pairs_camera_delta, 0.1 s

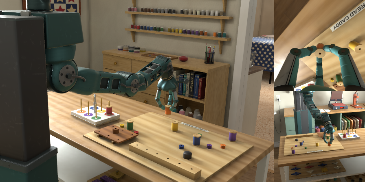R 151 74 1525, 5 94 34, -38 33 -86, 24, tips 0 -18 152, 19 11 152, -19 11 152. Base. Camera 1404, 2 -96 -27

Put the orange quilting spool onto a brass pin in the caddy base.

position x=-6 y=-2 z=+1 rotation rx=+0.0 ry=-0.7 rz=-0.2 grip=-15 thumb thumb_x=+0 thumb_y=+10 thumb_z=-5 index index_x=-13 index_y=-7 index_z=-7 middle middle_x=+13 middle_y=-8 middle_z=-7 | base forward=+0 left=+0 turn_left=+0.0
